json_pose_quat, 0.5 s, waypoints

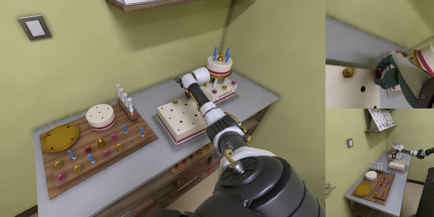R 503 -649 125, 1 0 -100, 79 -61 1, 20, tips 15 28 125, 25 63 126, 6 63 125, -10 43 56, -22 42 51. Base. Head -41 44. Camera 54 -60 717, 54 -47 -70, -66 -76 0
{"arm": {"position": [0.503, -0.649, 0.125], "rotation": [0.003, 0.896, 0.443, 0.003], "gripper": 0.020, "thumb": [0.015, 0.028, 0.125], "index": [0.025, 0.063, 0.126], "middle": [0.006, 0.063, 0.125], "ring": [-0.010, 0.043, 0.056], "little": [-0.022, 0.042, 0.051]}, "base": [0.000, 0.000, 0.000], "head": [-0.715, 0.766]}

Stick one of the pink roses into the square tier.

{"arm": {"position": [0.503, -0.649, 0.111], "rotation": [-0.001, 0.896, 0.444, 0.001], "gripper": 0.004, "thumb": [0.017, 0.039, 0.122], "index": [0.023, 0.056, 0.124], "middle": [0.006, 0.060, 0.124], "ring": [-0.011, 0.042, 0.056]}, "base": [0.000, 0.000, 0.001], "head": [-0.714, 0.766]}
